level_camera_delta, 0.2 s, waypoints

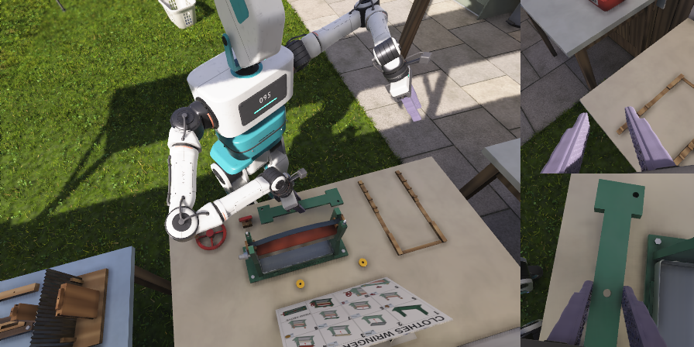R 71 918 439, 36 93 8, 23 0 -97, 40. L 486 670 660, 58 79 -20, -32 0 -95, 49. Base. Camera 1017, -8 84 54, 100 9 0

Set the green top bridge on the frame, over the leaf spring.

R499445496500500499461 L500500500 B500500500
